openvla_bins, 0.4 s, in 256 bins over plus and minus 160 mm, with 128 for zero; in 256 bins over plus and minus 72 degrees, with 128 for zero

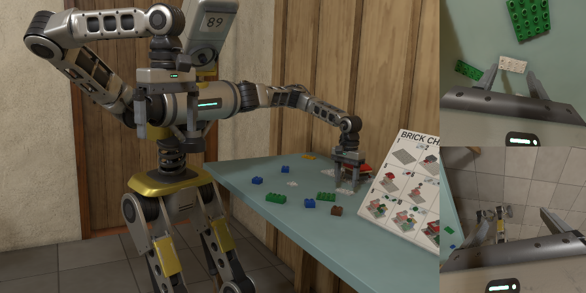R -104 -36 816, -1 97 23, -74 15 -65, 110. L 455 126 1460, -1 97 23, -61 -19 77, 62. Base. Camera 497, 1 -97 -23

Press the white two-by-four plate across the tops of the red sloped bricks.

128 128 128 128 128 128 255 128 130 127 128 128 128 143 128 128 128
